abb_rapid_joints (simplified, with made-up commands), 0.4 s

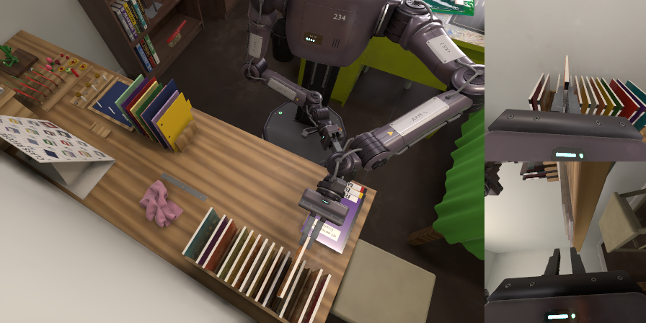R joints 12 10 -84 91 43 -3 -75, 402 198 21, 78 63 1, 0 1 -100, 20. L joints 100 38 -109 83 -8 -35 -71, 793 152 270, 97 -11 -20, -11 -99 0, 6. Torso joints 623. Base. Camera 929 99 950, -37 -23 -90, -40 92 -8
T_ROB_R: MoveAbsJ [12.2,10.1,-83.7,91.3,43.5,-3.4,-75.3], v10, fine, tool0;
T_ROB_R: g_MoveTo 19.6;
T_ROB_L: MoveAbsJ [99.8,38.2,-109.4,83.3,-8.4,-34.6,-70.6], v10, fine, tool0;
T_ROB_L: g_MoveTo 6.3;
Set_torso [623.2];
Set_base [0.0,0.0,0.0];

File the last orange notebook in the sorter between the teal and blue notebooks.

T_ROB_R: MoveAbsJ [12.2,10.1,-83.7,91.3,43.5,-3.4,-75.4], v10, fine, tool0;
T_ROB_L: MoveAbsJ [94.5,30.3,-112.8,69.9,-1.2,-30.4,-71.0], v150, fine, tool0;
T_ROB_L: g_MoveTo 0.0;
Set_base [0.0,0.1,0.0];
